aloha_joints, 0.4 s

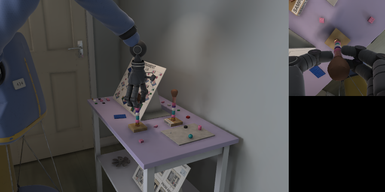R joints 135 14 -130 110 -50 33 -65, 698 -10 119, -1 0 -100, -39 -92 1, 13, tips 0 -19 159, 15 17 160, -15 17 160. Torso joints 454. Base. Camera 821 -1088 508, -8 95 -30, 100 9 0
[2.361, 0.238, -2.276, 1.916, -0.877, 0.572, -1.137, 0.09, 0.000, -0.019, 0.159, 0.015, 0.017, 0.160, -0.015, 0.017, 0.160, 0.454, 0.000, 0.000, 0.000]

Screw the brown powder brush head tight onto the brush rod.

[2.424, 0.187, -2.372, 1.929, -0.748, 0.601, -1.913, 0.09, 0.000, -0.019, 0.159, 0.015, 0.017, 0.161, -0.015, 0.017, 0.161, 0.455, 0.000, 0.000, 0.000]
